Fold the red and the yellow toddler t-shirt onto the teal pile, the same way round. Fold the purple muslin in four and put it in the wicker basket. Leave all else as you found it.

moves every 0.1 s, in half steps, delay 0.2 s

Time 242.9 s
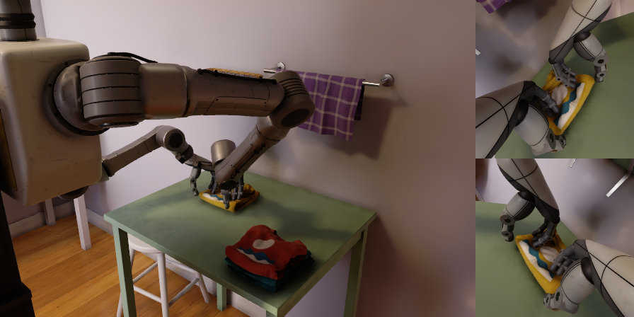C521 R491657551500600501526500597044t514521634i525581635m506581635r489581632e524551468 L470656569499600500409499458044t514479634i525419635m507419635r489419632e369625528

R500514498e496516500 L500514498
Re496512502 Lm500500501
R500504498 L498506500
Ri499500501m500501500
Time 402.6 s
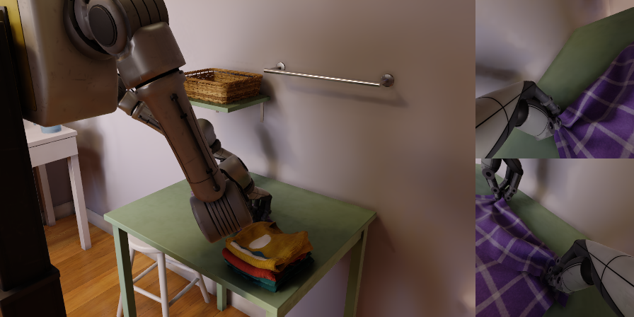C521 R512661528500600500573500569000t519552633i527557637m506543631r489551632e489595423 L491659591496600499404496472000t519449631i527438636m505442635r489447631e392565573

R513500505t503525487 Lt502481490
R506500501500498500500t503525487 Lt502481491
R502496500t503525487 Lt502481491
R500488500t503525487 Lt502481490
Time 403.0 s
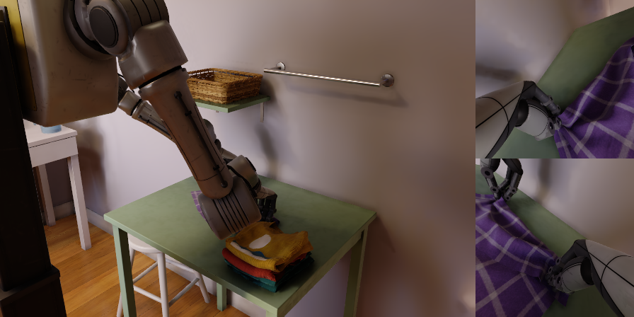C521 R516661529500600500569500572000t519552633i527557637m506543631r489551632e493593423 L491659591496600499404496472000t519449631i527438636m505442635r489447631e392565573

R496476502500498500500t503525487 Lt502481490
R491462507500488500500t503525487 Lt502481490
R487454509500480500500t503525487 Lt502481490
R485452512500472500500t503525487e546474499 Lt502481491
